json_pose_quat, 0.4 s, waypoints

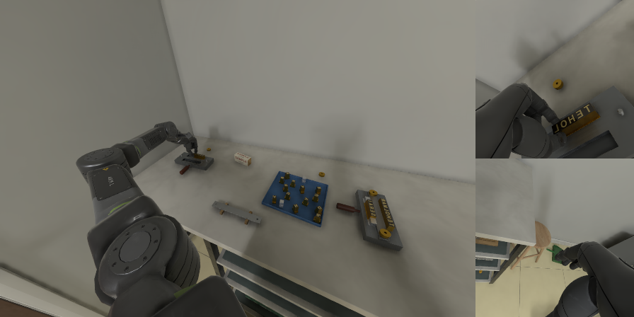R 319 -387 242, 0 0 -100, 100 0 0, 96, tips 15 -12 123, 21 106 124, 4 106 125, -13 107 122, -28 104 102. L 271 824 43, 4 2 -100, -83 -56 -5, 2, tips 15 -35 124, 16 -59 126, 7 -45 62, -10 -43 56, -22 -41 51. Base. Head 56 32. Camera 82 76 501, 43 70 -57, 82 -57 -7
{"right": {"position": [0.319, -0.387, 0.242], "rotation": [0.000, 0.706, 0.708, 0.000], "gripper": 0.096, "thumb": [0.015, -0.012, 0.123], "index": [0.021, 0.106, 0.124], "middle": [0.004, 0.106, 0.125], "ring": [-0.013, 0.107, 0.122], "little": [-0.028, 0.104, 0.102]}, "left": {"position": [0.271, 0.824, 0.043], "rotation": [0.019, -0.882, 0.470, -0.014], "gripper": 0.002, "thumb": [0.015, -0.035, 0.124], "index": [0.016, -0.059, 0.126], "middle": [0.007, -0.045, 0.062], "ring": [-0.010, -0.043, 0.056], "little": [-0.022, -0.041, 0.051]}, "base": [0.000, 0.000, 0.000], "head": [0.969, 0.561]}

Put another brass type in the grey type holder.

{"right": {"position": [0.318, -0.387, 0.242], "rotation": [-0.001, 0.707, 0.708, 0.000]}, "left": {"position": [0.272, 0.824, 0.043], "rotation": [0.017, -0.882, 0.471, -0.013], "gripper": 0.004, "thumb": [0.015, -0.033, 0.124], "index": [0.015, -0.060, 0.125], "ring": [-0.010, -0.042, 0.056], "little": [-0.021, -0.041, 0.051]}}
